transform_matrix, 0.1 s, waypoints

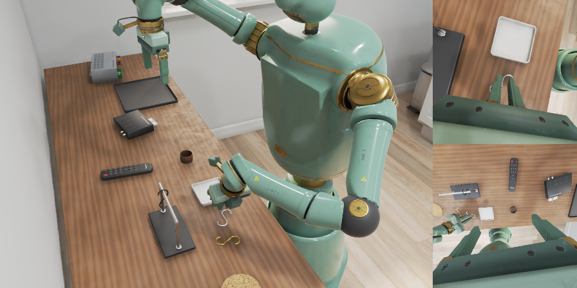R 487 -175 379, 0 0 -100, 0 -100 0, 110. L 423 87 48, -5 -42 -91, -99 11 0, 14. Camera 849 803 856, -40 -71 -58, -87 50 -1
right matrix: 1.000 -0.001 -0.002 0.487 -0.001 -1.000 0.000 -0.175 -0.002 0.000 -1.000 0.379; gripper: 0.110
left matrix: -0.105 -0.993 -0.045 0.423 -0.900 0.114 -0.421 0.087 0.423 -0.003 -0.906 0.048; gripper: 0.014

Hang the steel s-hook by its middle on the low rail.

right matrix: 1.000 -0.001 -0.001 0.487 -0.001 -1.000 0.000 -0.176 -0.001 0.000 -1.000 0.379
left matrix: -0.105 -0.993 -0.046 0.423 -0.900 0.114 -0.421 0.087 0.423 -0.003 -0.906 0.033
